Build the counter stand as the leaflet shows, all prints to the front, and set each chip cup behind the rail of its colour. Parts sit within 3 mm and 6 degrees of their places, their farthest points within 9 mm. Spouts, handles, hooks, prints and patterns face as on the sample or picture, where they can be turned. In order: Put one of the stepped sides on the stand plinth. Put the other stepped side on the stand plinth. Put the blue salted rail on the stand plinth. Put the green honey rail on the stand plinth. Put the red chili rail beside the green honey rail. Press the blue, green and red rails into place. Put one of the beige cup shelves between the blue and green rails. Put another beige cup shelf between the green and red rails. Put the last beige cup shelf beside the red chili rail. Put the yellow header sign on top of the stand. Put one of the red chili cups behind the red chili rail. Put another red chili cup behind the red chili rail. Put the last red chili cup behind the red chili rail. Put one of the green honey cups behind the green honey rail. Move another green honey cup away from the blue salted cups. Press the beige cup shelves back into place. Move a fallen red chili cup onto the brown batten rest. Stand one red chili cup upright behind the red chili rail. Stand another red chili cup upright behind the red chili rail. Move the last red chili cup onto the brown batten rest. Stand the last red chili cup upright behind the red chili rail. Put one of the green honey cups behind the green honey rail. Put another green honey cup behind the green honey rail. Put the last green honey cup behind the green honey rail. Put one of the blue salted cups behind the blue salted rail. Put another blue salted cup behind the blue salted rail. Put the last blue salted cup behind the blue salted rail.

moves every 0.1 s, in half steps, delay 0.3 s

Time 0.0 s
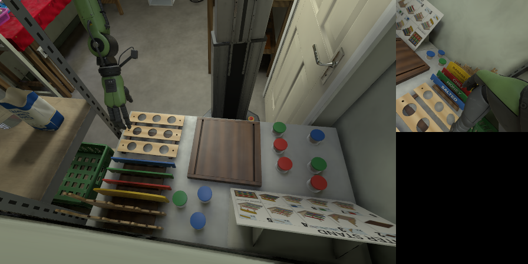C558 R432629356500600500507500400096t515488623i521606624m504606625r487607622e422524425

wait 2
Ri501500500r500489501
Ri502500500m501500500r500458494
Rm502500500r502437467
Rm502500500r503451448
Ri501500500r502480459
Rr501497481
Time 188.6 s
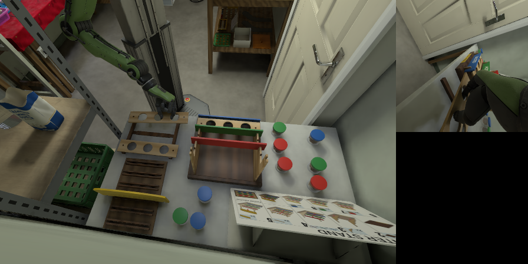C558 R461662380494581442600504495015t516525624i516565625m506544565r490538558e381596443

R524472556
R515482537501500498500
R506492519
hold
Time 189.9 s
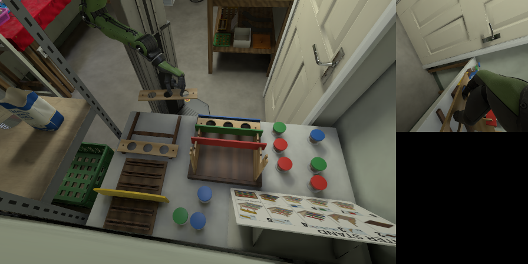C558 R469653398496581442600503497015t516525624i516565625m506544565r490538558e388597465

R498500499 B500500454
B500500447
B500500440
B500500434
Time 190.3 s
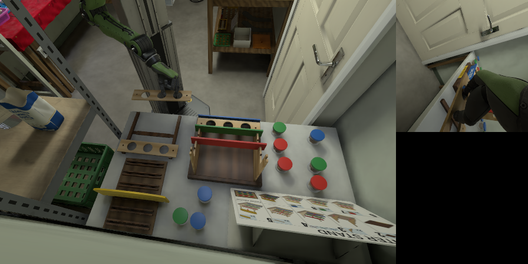C558 R460653396490581443599503487015t516525624i516565625m506544565r490538558e386597471

B500500429
B500500425
B501500421
B501500417
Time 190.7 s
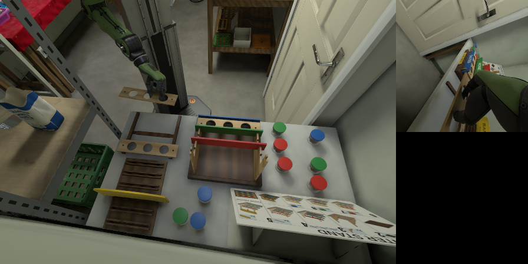C558 R443653396480581445595503469015t516525624i516565625m506544565r490538558e384597483

B500500414
B500500413
B500500414
B500500414
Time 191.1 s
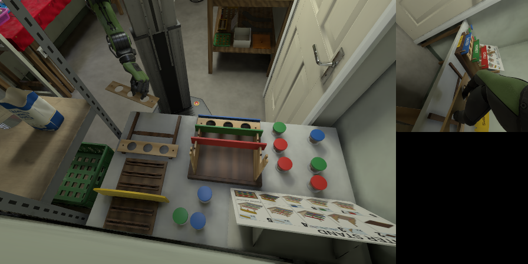C558 R422653399468581452585503447015t516525624i516565625m506544565r490538558e386597498

R500500500 B500500415
B501500417
B501500421
B500500425
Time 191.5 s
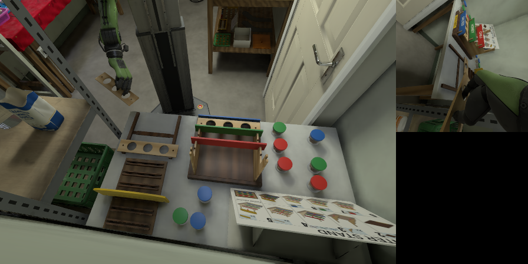C558 R402653409457581461569503428015t516525624i516565625m506544565r490538558e391597513

B500500431
B500500436
R502498499 B500500442
B500500449
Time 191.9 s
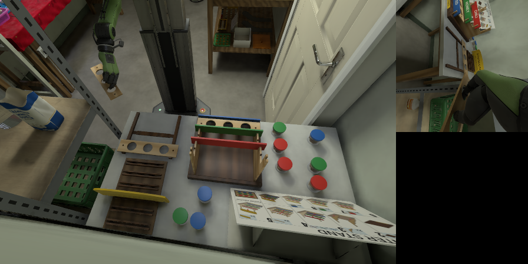C558 R386653421449581472552503415015t516525624i516565625m506544565r490538558e398597525

B500500458
B500500465
B500500473
R501500498 B501500482
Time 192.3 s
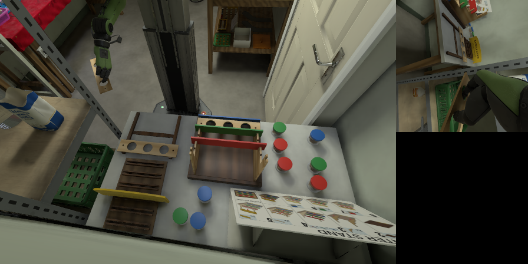C558 R377653431446581480539503408015t516525624i516565625m506544565r490538558e405597532

B500500491
B496500498
B487500500
B480500501
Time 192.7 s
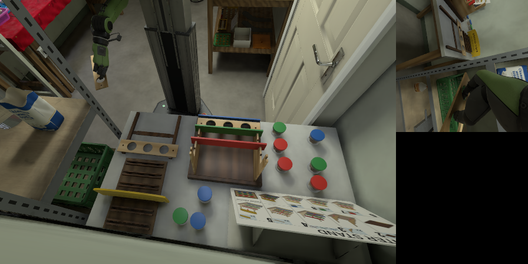C558 R374653435444581483533503406015t516525624i516565625m506544565r490538558e408597534

B482500501
R502498504 B491500503
B499500508
B501500516
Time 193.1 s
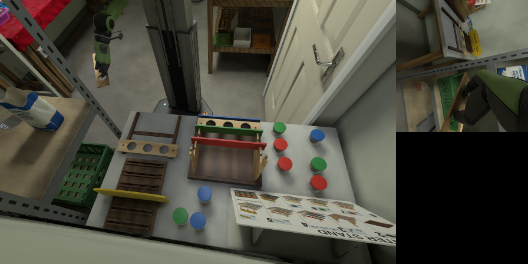C558 R376653441444581483533503406015t516525624i516565625m506544565r490538558e410597540

B501500525
B500500533
R503498505 B500500541
B500500549
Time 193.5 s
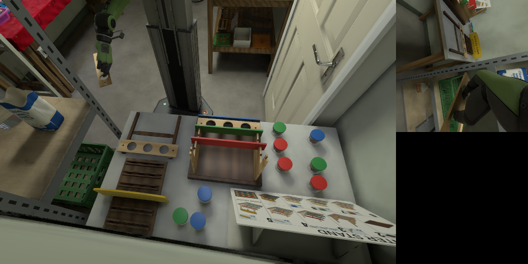C558 R378653437445581481537503407015t516525624i516565625m506544565r490538558e408597539

B500500557
B500500563
R501500499 B500500569
B500500574
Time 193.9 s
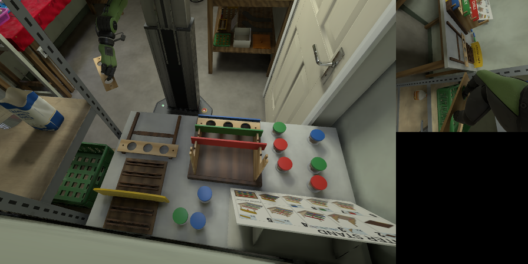C558 R387653428448581473549503413015t516525624i516565625m506544565r490538558e402597532

B500500578
B500500581
B500500584
B500500585
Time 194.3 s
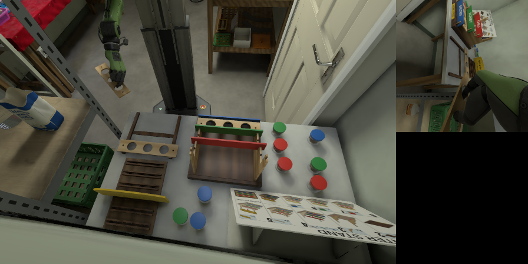C558 R401653417455581463566503425015t516525624i516565625m506544565r490538558e395597521

B500500586
B500500587
B500500585
B500500583
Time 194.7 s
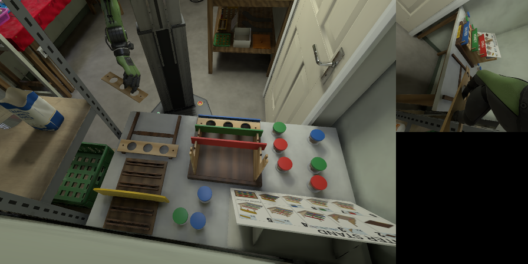C558 R421653407465581453583503444015t516525624i516565625m506544565r490538558e389598507

B500500579
B500500575
B500500570
B500500565
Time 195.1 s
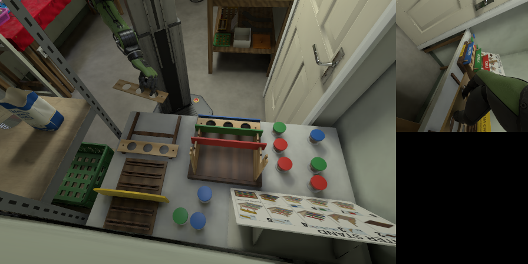C558 R442653402478581446594503465015t516525624i516565625m506544565r490538558e387598492

B499500558
B499500552
B500501544
B501500536
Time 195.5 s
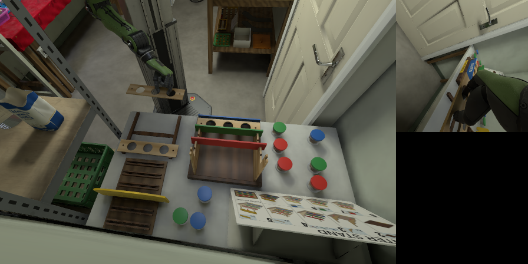C558 R459653402488581443599503484015t516525624i516565625m506544565r490538558e388598480

B500500527
B500500518
R498498501 B500500509
hold
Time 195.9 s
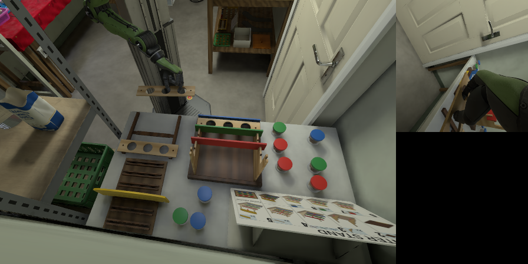C558 R469653404494581442600503494015t516525624i516565625m506544565r490538558e390598473

hold
hold
R509498490
R521496479498502499500
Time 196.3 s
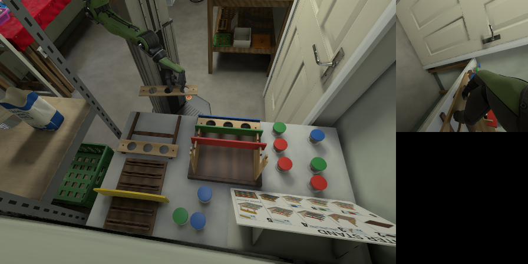C558 R470653404496581442600503496015t516525624i516565625m506544565r490538558e390597472

R536494463
R548494450496502499500
R558492438497504497500
R561490435497504497500
R564488433496504499500
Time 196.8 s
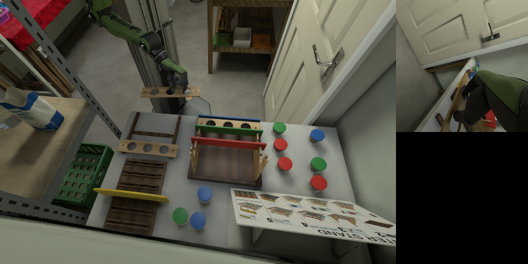C558 R475652399495581441600502495015t516525624i516565625m506544565r490538558e396603467

R564488433496504499500
R565490436
R565490436499504498500
R565488436499504498500
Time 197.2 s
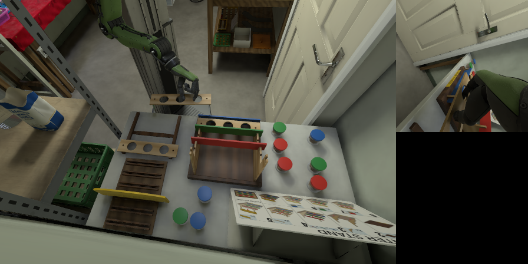C558 R488650385495579439600500492015t516525624i516565625m506544565r490538558e409611455

R565488434499504498500
R565490436
R565490436500504500500
R567492436
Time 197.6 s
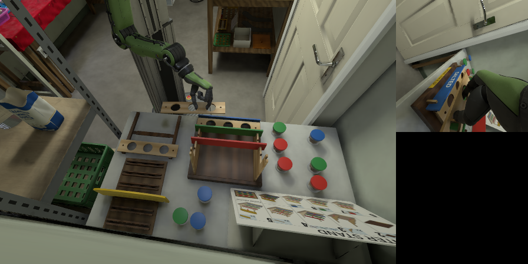C558 R501648371494579439599499490015t516525624i516565625m506544565r490538558e424614444

R567494436502504499500
R566496438
R564498440502504501500
R556506444504504501500
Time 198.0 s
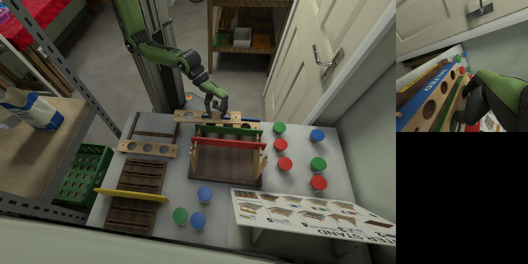C558 R515646357493579439599499488015t516525624i516565625m506544565r490538558e440614432

R546510451506504502500
R529514467506504502500
R516510482504502501500
R504506493502502501500
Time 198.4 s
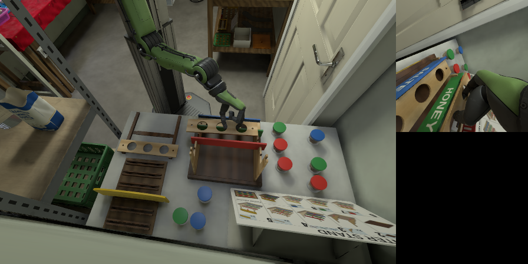C558 R527647345491581442599500485015t516525624i516565625m506544565r490538558e454609421

hold
R499500502500500500500
hold
hold
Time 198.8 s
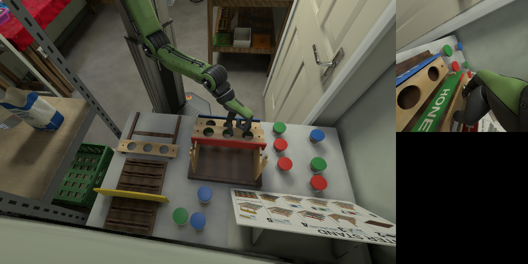C558 R530649341489582444598501483015t516525624i516565625m506544565r490538558e457607418

hold
R501504498
R501508498
R501512498
R501514498501500502500
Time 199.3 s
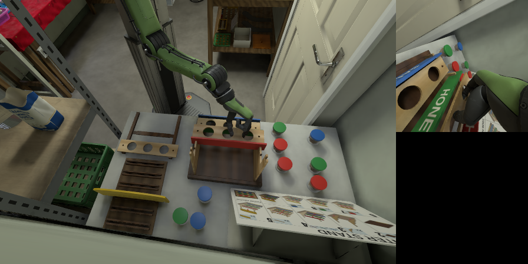C558 R530649341489582444599501483015t516525624i516565625m506544565r490538558e457607418

R502514501
R502514501
R499512502
R499510502
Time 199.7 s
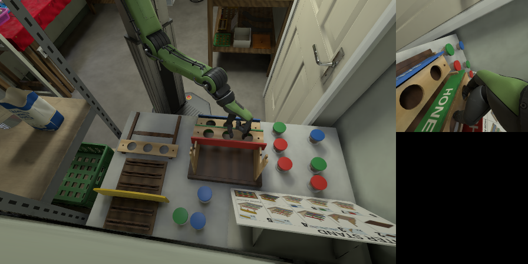C558 R530652341489582445599502483015t516525624i516565625m506544565r490538558e457607418

hold
R500502500500500500500
hold
hold
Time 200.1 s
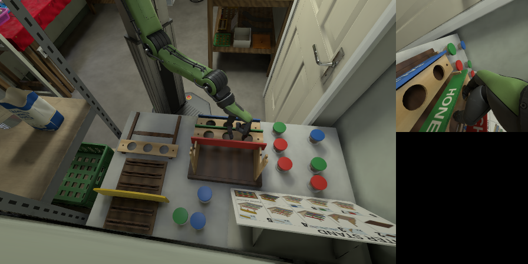C558 R530654341489582444599502483015t515525624i516565625m506544565r490538558e458607418

hold
Rt501507499i501494499
Rt500501500i500500501
Rt500499500i500501500
Rt500497500i500502500
Rt500496500i500503499
R500500500t500494500i500507500m500500502r500500502
Rt500496500i500507500m500500505r500501504
Rm500500506r500502506
Rm500500506
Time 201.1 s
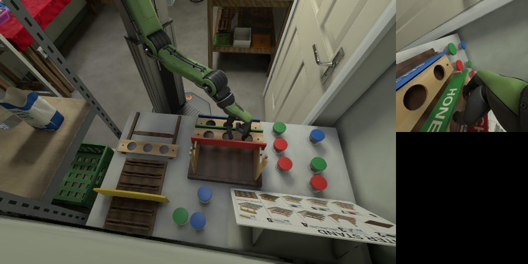C558 R530654341489582445599502483021t515521624i516569625m506544565r490538558e458607418

Rr500501503
R500494500i500501500
R500484500m500500501r500500501
R506476500504504499500
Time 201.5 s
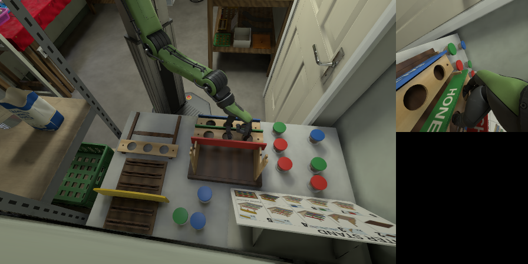C558 R530654341489582445599502483027t515518624i516575625m506543572r490540564e457607418

R518476497511510497500
R533478495518514495500
R543486494520516496500
R539496495518514497500
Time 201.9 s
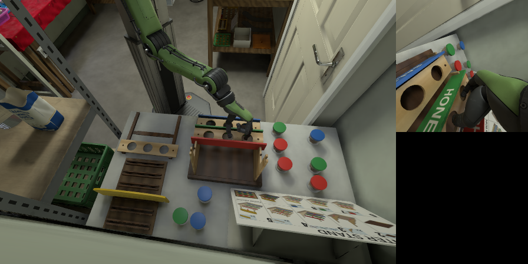C558 R531651341488584446598502481027t515518624i516576625m506543574r490540566e459606417

R524504497513510498500
R508512500508506500500
R501516502
R497518503
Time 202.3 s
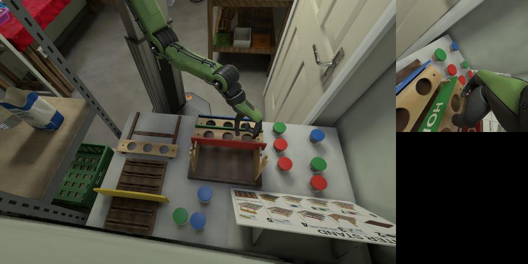C558 R539649340486590459596502472027t515518624i516576625m506543574r490540566e467601412

R496522505i500501500
R494524505501500502500
Ri501500501
R498514501
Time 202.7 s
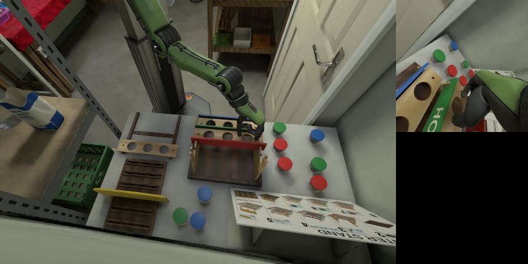C558 R539651340486591461595502470027t515518624i515576625m506543574r490540566e468600412

R500506500
R501496498501500502500
R501488498
R501484498i501500500
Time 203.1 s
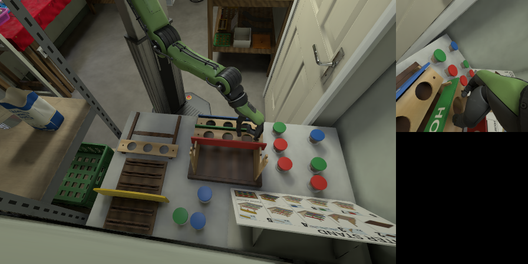C558 R539651341486591461595502470027t515518624i514576625m506543574r490540566e468600412

R500488500
hold
Ri499500500
hold
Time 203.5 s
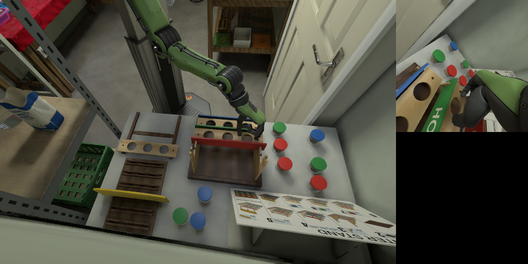C558 R539649340486591462595503470027t515518624i516576626m506543574r490540566e468600412

hold
hold
R501490504
R502484513501500498500
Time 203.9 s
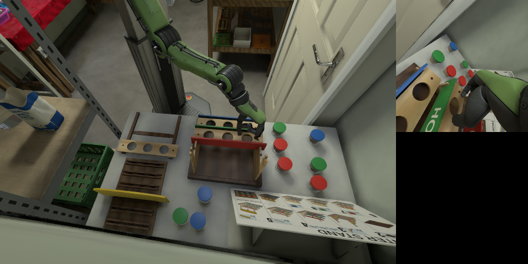C558 R539649340486591462595503470027t515518624i515576626m506543574r490540566e468600412

R507490540504498495500
R510506564506498493500
R511532568510498495500
R508556557513500498500
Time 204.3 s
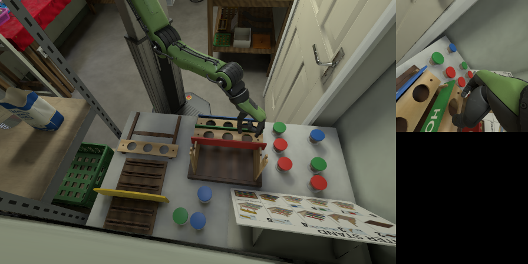C558 R540647344487592463596501471027t515518624i515576626m506543574r490540566e467602414

R505568539512502501500i501500500
R503558518508502502500
R502538507
R498524506502500501500
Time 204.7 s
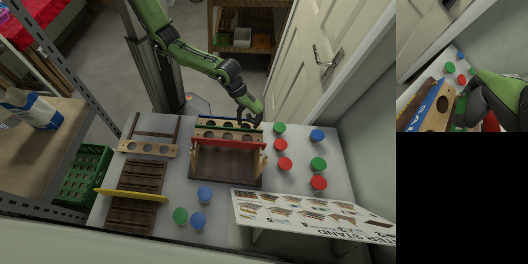C558 R541656356489595469596501471027t515518624i515576626m506543574r490540566e467605421

R496520507
R494524507503500503500i500501500
Ri501501500
hold
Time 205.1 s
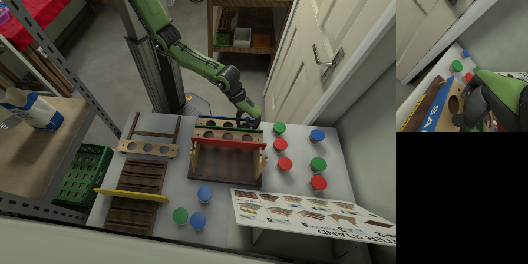C558 R542661357490595470596501471027t515518624i514576625m506543574r490540566e467604421

R498514501
R500504500501500502500i502501501
R501496498t501499500
R501488498t500499500i502501501
R500488500
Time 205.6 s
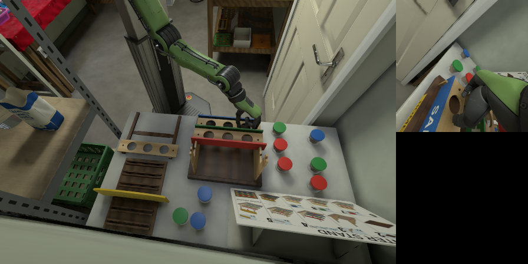C558 R542661357489595471595502470027t515518624i514576625m507543574r490540566e467605421

hold
R500498500i499499499
hold
hold
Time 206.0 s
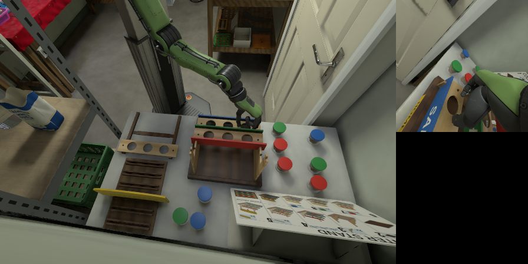C558 R542659357489595471596502470028t515517624i516577626m506543574r490540566e467605421

hold
R500486500
R496472501498500499500
R479466500495502494500
R458466502490506491500
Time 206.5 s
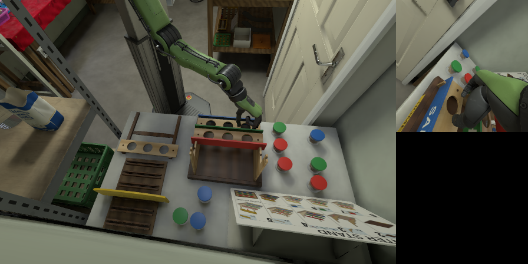C558 R542659357489595471596503471028t515517624i515576625m506543574r490540566e467604421

R431466500488508490500
R410466501488510492500
R397472497487510496500
R392476491486510498500
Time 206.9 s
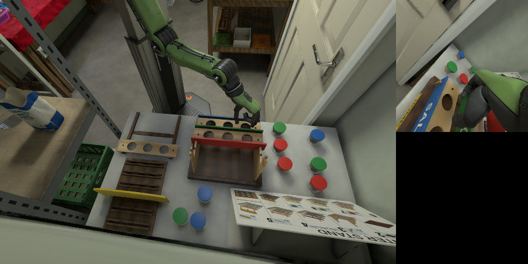C558 R536652357492594467595497468028t515517624i515576625m506543574r490540566e458609425

R391480489485508500500
R391480487485508502500
R391482487486506504500
R391484487486504504500
